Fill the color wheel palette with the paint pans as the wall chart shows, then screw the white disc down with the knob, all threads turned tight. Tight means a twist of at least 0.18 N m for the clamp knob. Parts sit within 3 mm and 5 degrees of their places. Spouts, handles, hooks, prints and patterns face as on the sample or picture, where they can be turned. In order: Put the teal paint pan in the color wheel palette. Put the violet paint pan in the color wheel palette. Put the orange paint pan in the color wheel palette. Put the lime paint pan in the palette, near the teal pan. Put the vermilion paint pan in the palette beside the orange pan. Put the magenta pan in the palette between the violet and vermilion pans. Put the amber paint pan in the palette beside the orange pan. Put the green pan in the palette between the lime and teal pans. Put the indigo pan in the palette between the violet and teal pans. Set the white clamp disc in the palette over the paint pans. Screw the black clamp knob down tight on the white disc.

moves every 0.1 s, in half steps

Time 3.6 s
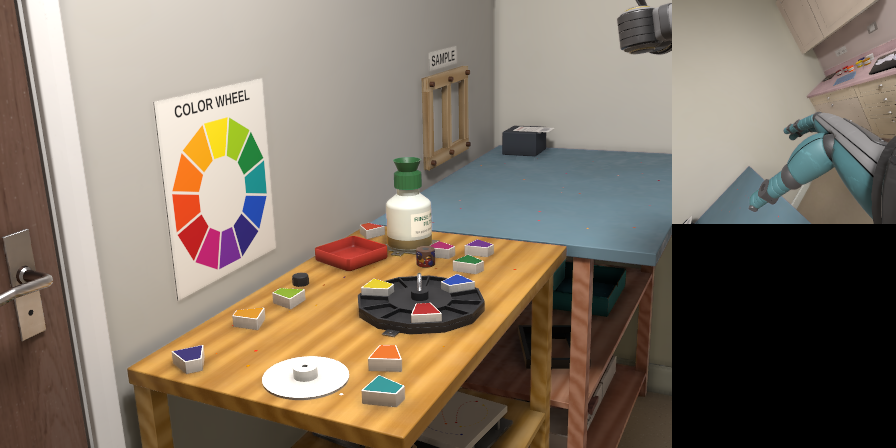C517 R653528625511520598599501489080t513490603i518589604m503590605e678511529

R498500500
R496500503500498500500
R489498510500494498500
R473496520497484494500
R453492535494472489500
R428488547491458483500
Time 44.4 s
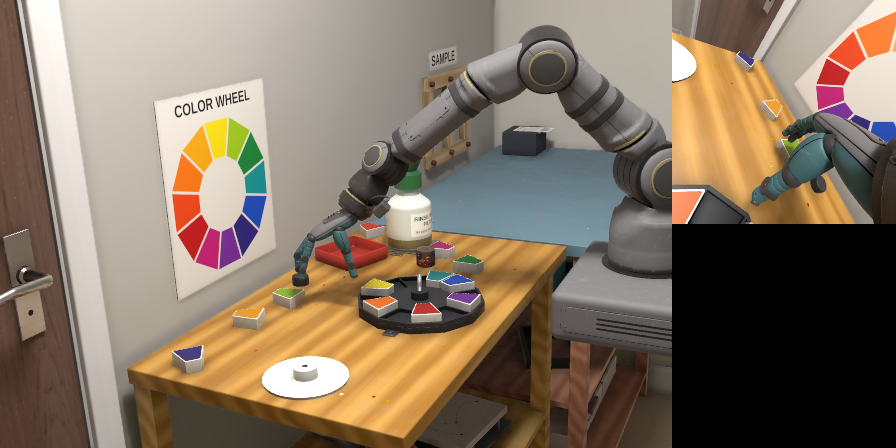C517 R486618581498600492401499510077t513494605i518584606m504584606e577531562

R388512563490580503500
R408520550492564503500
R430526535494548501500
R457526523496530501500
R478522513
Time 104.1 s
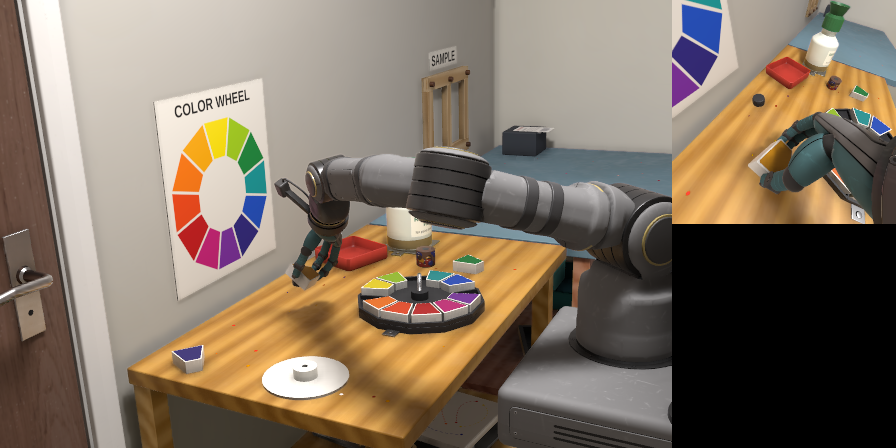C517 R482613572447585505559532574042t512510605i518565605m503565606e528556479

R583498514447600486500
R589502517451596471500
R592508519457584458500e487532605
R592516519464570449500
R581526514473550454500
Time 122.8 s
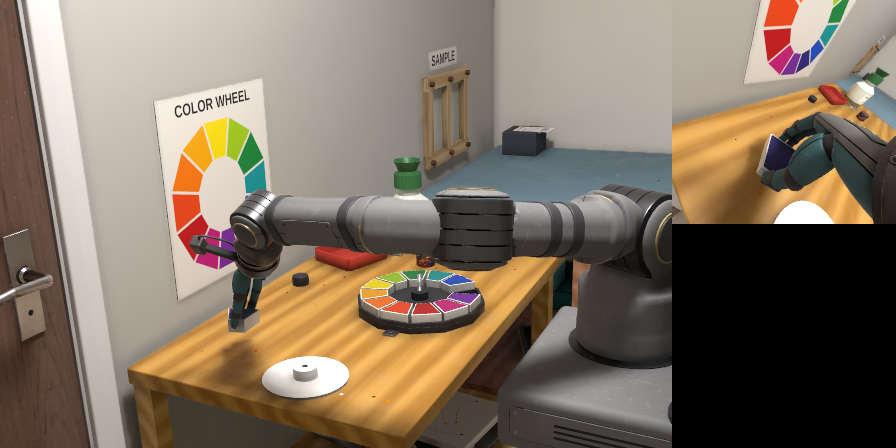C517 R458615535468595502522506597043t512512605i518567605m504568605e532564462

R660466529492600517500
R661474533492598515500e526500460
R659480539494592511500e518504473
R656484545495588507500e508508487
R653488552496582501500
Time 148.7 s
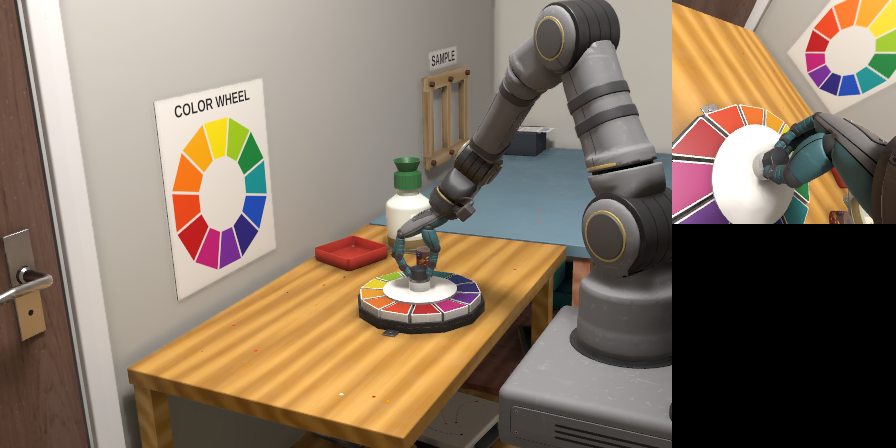C517 R528617576501600499409501541023t514519605i518554605m504554605e576516516

R505500505502590500500
R505500505502564500500
R505500503500552500500
R505502503500546500500
R503502504500544500500
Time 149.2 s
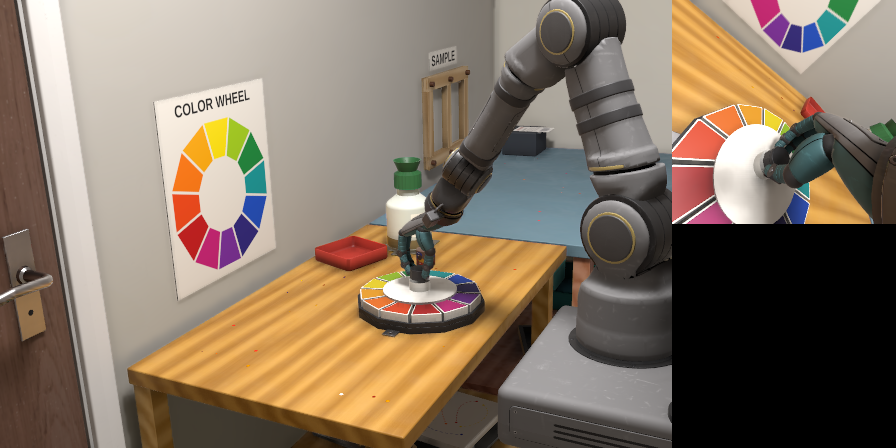C517 R528617576500600499439501580023t514520604i518554605m504555605e575515510

R503502504500544500500e434508451
R505504503500548498500e411518434
R505502503500554498500
R505500503502558498500e389546409
R505500503502558498500t502529489i499482493
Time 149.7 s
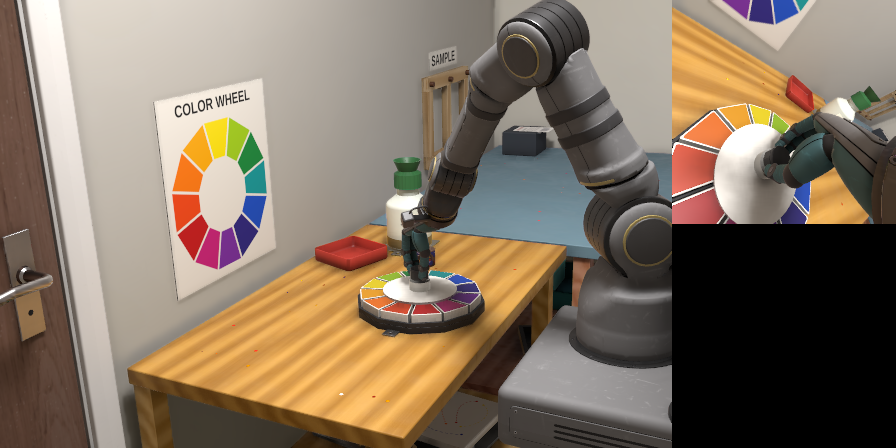C517 R528617576500600498469501595023t514520604i518555605m504556605e558518497

R505500503502558500500e400570414
R505500503502572500500e394594413
R505500503502598500500e388626414
R505500503502624498500
R505500503502644498500
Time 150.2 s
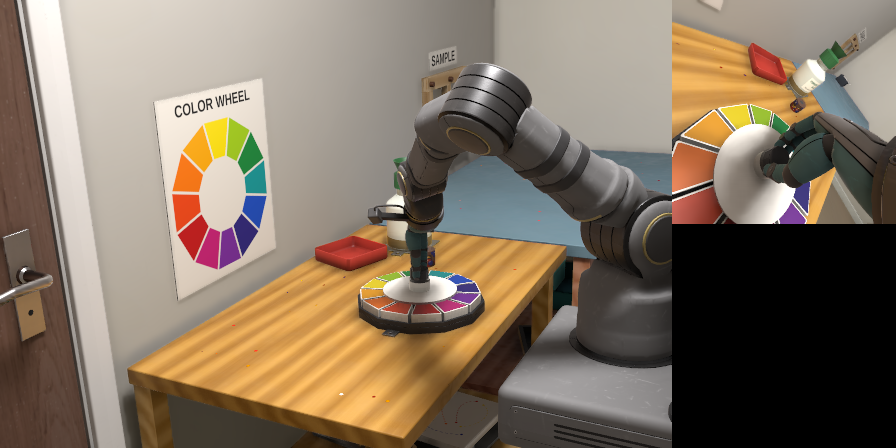C517 R528617577499600498523502597022t515520604i519554605m504555605e537538481

R504500501502654498500
R506500501502658498500
R506500499499660496500
R506500497499660496500
R504500497499652496500
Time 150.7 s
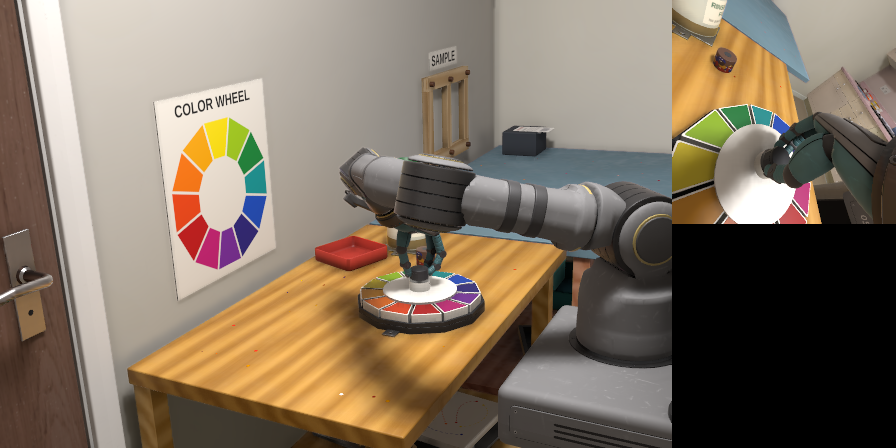C517 R529617577498600500596502527022t514520604i519554605m504556605e525561491

R504500497500634498500
R502500498498610498500
R502500498498582498500
R500500498498556500500e514494553
hold
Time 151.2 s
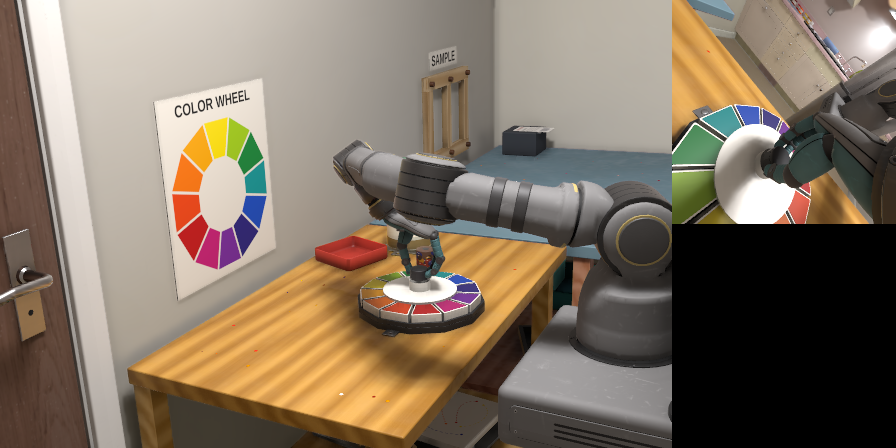C517 R529617576500600501590500456022t514520604i519554605m504556605e527564510

Rt502528490i498484494
Rt501525492i498485495m500490497
hold
Rt502528490i499483494m500489496
Rt502529489i499482493m501489496
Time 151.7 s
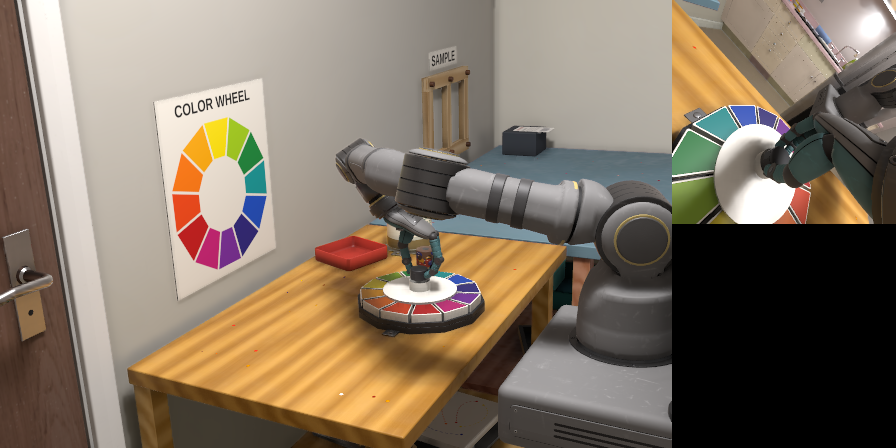C517 R529617576500600500587500451023t514520604i518555605m503556605e527563512

Rt501518495i499489497m501493498
R500500500500498500500t500503500i500498500m500499500
R500500500500492500500t499499500i500501500m500501500
R500500500500482500500t499499500i500501500m500502500
R500500500500466500500t499498500i500502500m500502500
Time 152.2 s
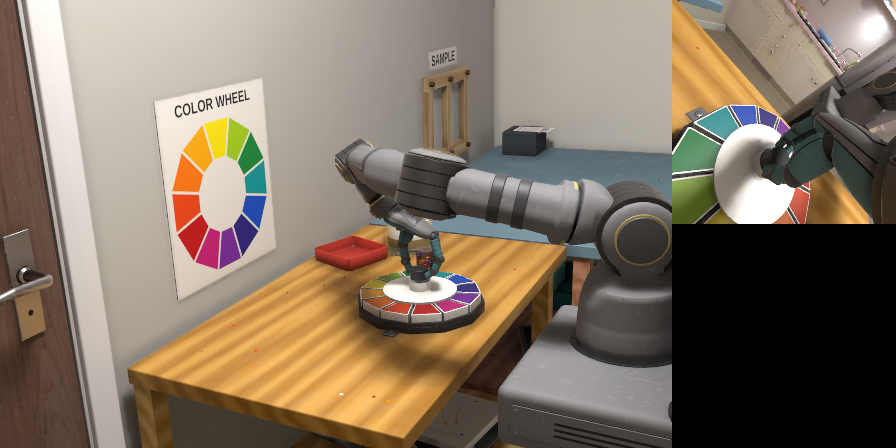C517 R529617576500600500589500454027t515518605i518557605m503557605e527563511

R500500502500444500500t499498500i500502500m500503500
R500500502500420500500t499494500i500507500m500507500
R500500502500392500500t499494500i500508500m500508500
R498498502500372500500t499496500
R498498502500360498500t499499500e510456379
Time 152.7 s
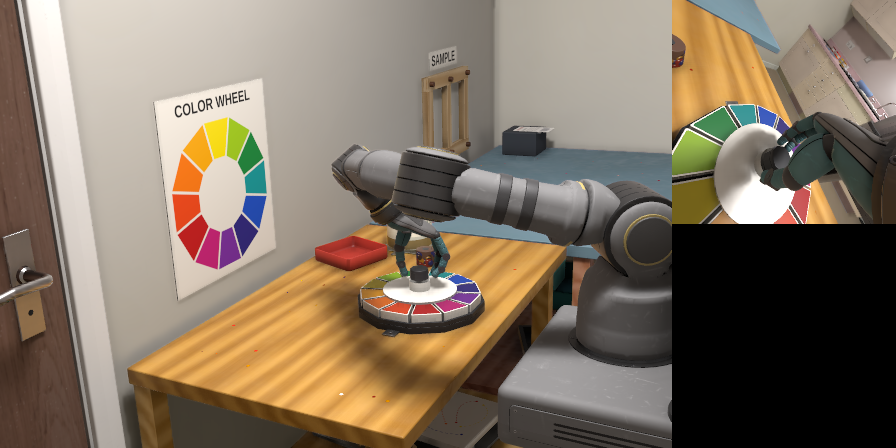C517 R529617577499600500600501508041t514512605i518565606m503565606e525559497

R498498502502354498500
R500498502502352498500
R500500500502352500500
R500500500502352500500
R500502498502358500500
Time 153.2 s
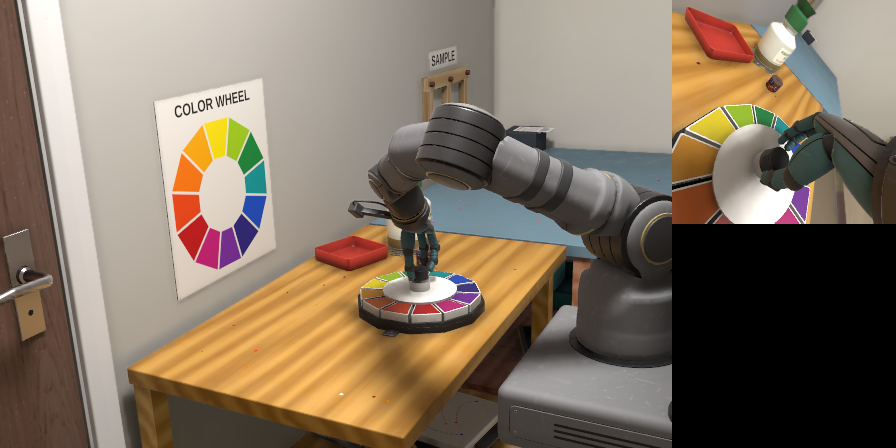C517 R529617577499600498546502589041t513512605i518566606m503566606e534541481

R500502498502370500500
R498502498502384500500
R496498501502402502500
R494492501504424501500
R494488503505444503500
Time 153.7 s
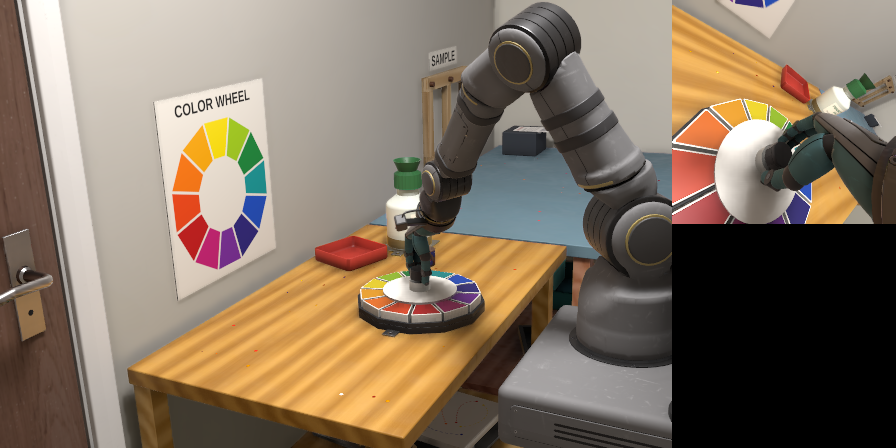C517 R529619576501600498471502596041t513512605i518566606m503566606e560518500

R496490503502456502500
R496494503500462502500
R498494502500464502500
R498496500500466502500
R498496500500466500500
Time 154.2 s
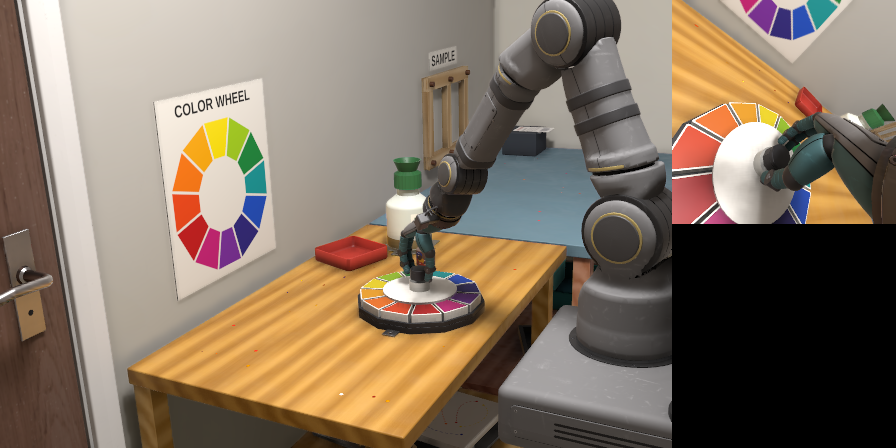C517 R529618576501600499446501584041t513512605i518566606m503566606e574515510

R498496500500464500500e556504536
R498496500500456500500
R498496500498446502500e563512545
R498496502500440502500
R496494503501436504500
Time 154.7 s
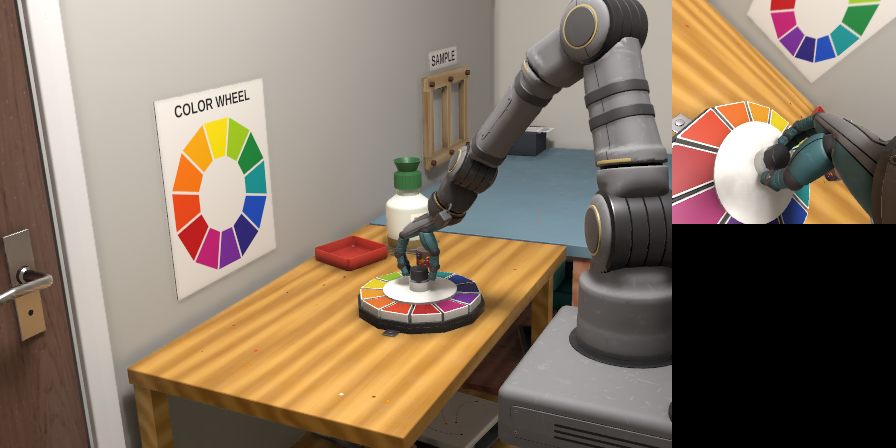C517 R529618576501600499423502564041t513512605i518566606m503566606e586516518

R496496503501420504500
R498498500500396502500
R500498500500374502500
R502500500500360500500
R504500499500356500500
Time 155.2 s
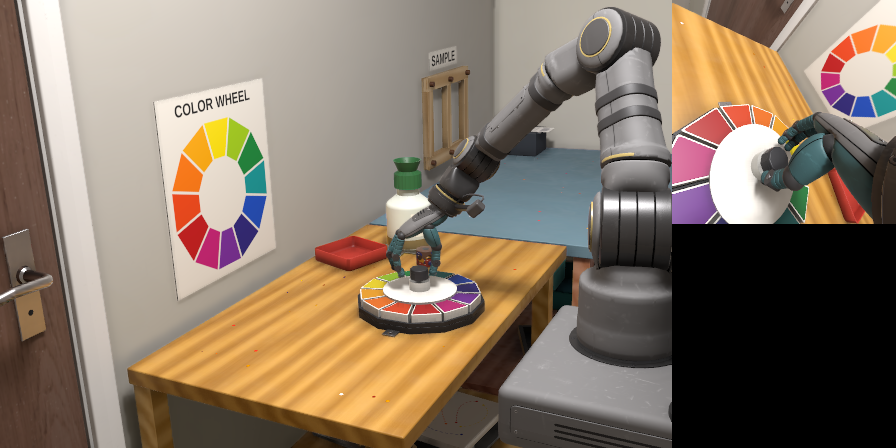C517 R528617576500600500400500498041t513512605i518566606m503566606e594524531

R506502499500354500500
R508502499500354498500
R506502499500352498500
R506502499500352498500
R504500499498354498500
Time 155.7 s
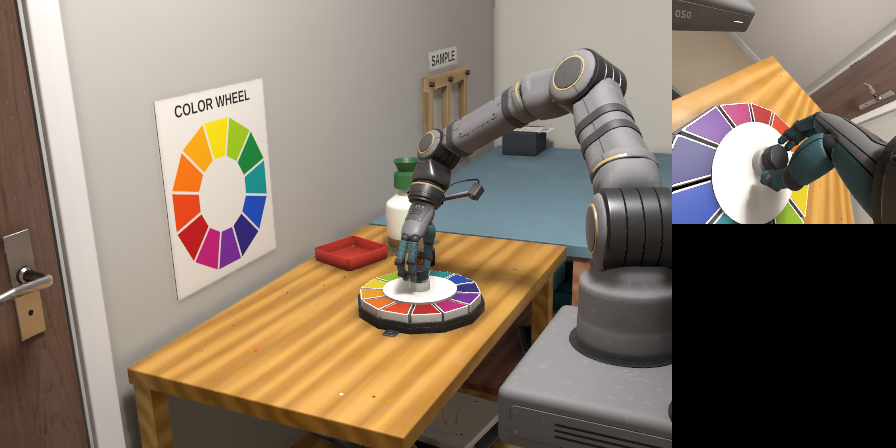C517 R529617576500600501450501414041t513512605i518566606m503566606e588539547

R504500499498364498500
R502498500500380498500
R500498500500406498500
R500498500500430498500
R500498500500456498500
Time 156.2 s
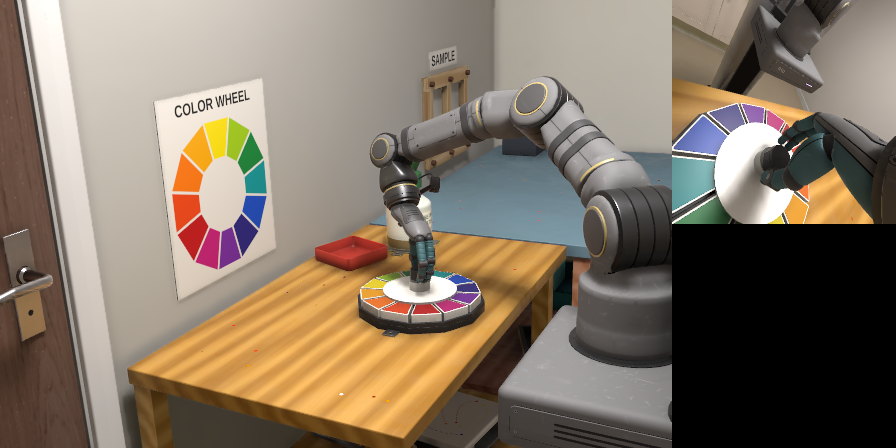C517 R529617576500600500525500403041t513512605i518566606m503566606e575548550

R500498500500476500500
hold
R500500500500496500500
hold
hold
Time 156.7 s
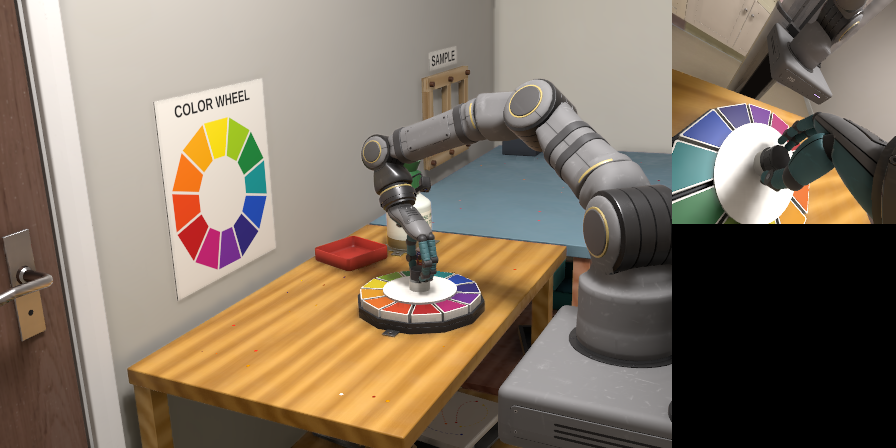C517 R529617576500600500536500407041t513512605i518566606m503566606e573549550

hold
R500498500500502500500t500507500i500494500m500494500
R500498498500506500500t500512500i500488500m500488500
R500498498500514500500t500513500i500487500m500487500
R500498498500524500500t500504499i500497499m500498499
R500500498500544500500t501513496i500494497m501500498
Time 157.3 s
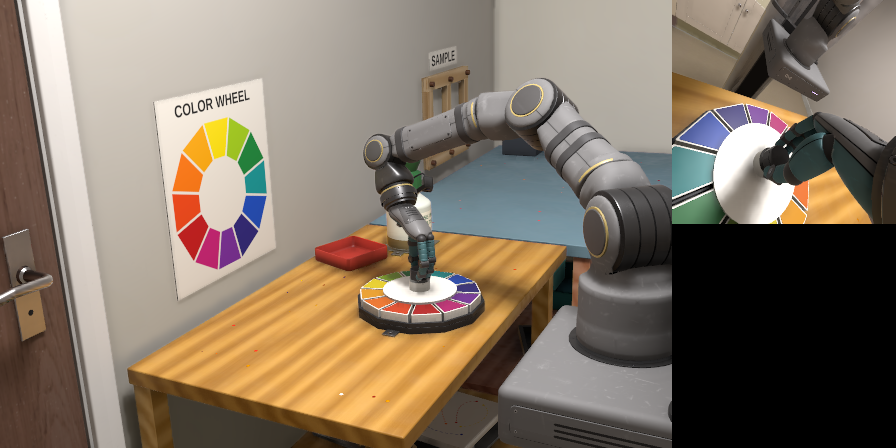C517 R529617576500600500530500404026t513518605i518557606m503557606e574548550

R498500498500564500500t502524492i499488495m501496497
R498498498500596500500t503530489i499483494m501493497
R497498496500622500500t503528490
R496498499500640500500t503529489i499482494m500491497
R496498499498648500500
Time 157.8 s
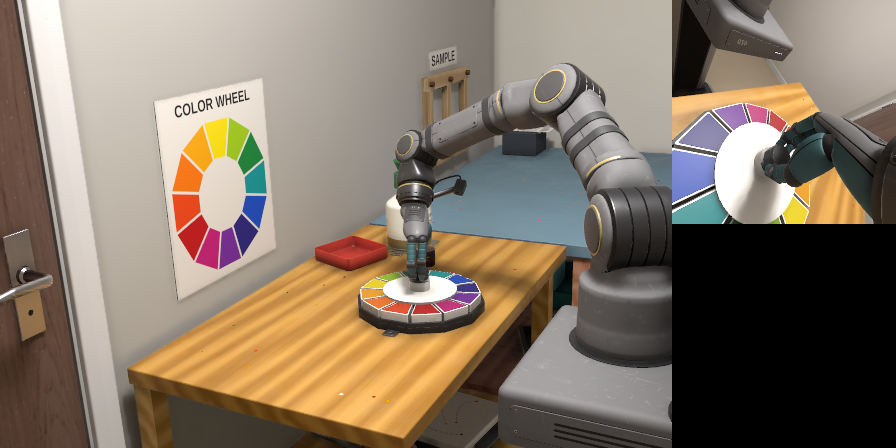C517 R529617576500600501466501406023t513521604i518557605m504557604e585542548

R496498499498650500500
R496498501498652502500
R496498501500652500500
R496498503500652500500
R496498503500650500500
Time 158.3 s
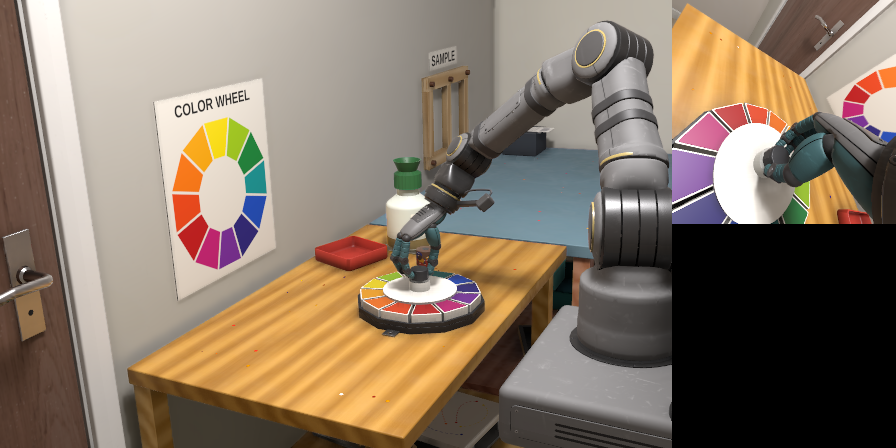C517 R529617576501600500402501481023t514520605i518556605m503556604e594526534

R497498505500646500500
R499498504502620500500
R499498504502590500500
R501498504502566500500
R501500504500554500500
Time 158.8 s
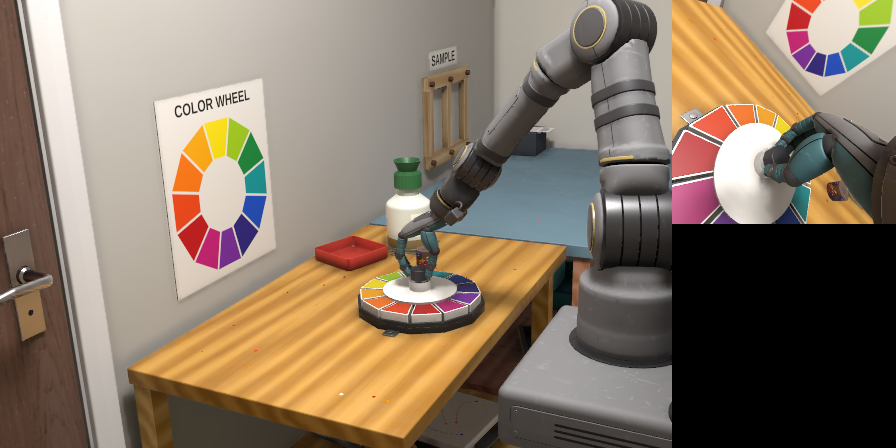C517 R528617576500600499418501557023t514521605i518556605m503556604e588517520

R501500504500550500500
R499500504502548500500
R498498502502538500500
R500500502502528500500t501529488
R501500504500518500500
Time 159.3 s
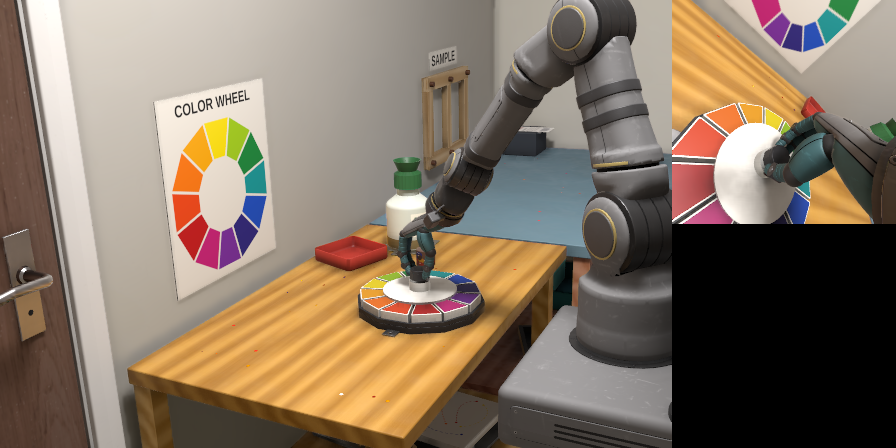C517 R528618576500600499438501579023t514521604i518556605m503556604e579515513

R501498504500514500500
R501498504500512500500
R500500502500510500500
R500500502500510500500
R501500504500510500500
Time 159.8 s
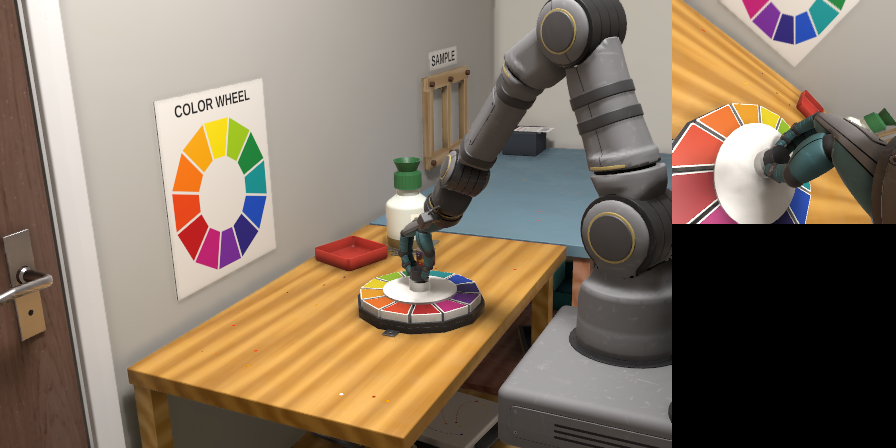C517 R528617576500600499445500584023t514521604i518556605m503556604e575515510

R501498504500510500500
R501500504500512500500
R500500502500512498500
R501500504500512498500
R501498504500510498500
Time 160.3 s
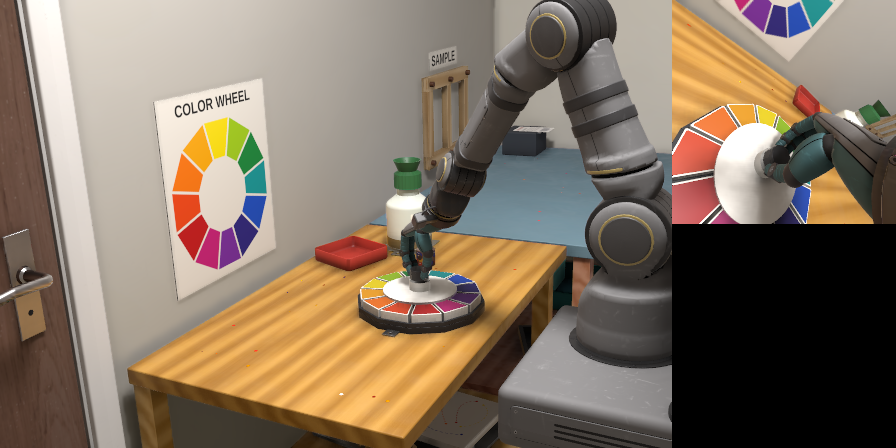C517 R528618576500600499452501588023t514521604i518556605m503556604e570515507

R501500504500510500500
R501500504500510500500
R501500504500510500500
R501500504500510498500
R501498504502512498500t500529489
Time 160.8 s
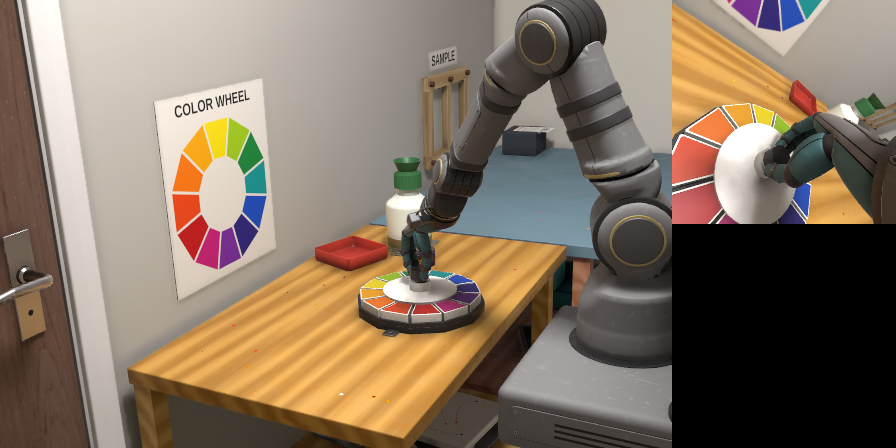C517 R528618576500600499459501591023t514521604i518556605m503556604e566516504

R501500504500512500500
R501500504500512500500e482506487
R503500504500510500500
R501498504500510498500
R503500504500510498500
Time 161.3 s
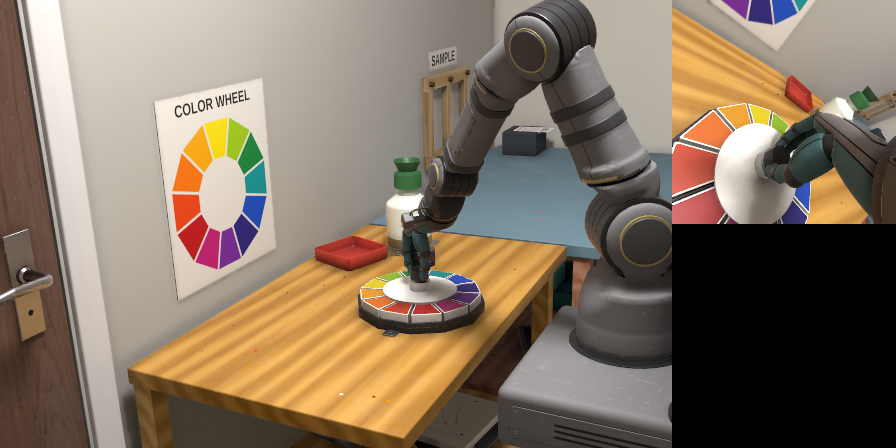C517 R528617576499600500466500594023t512521604i518556605m503556604e562517500

R503500504500512498500
R503500504500512500500
R503498504500512500500
R503502504500534498500e445530458
R505502505500572498500
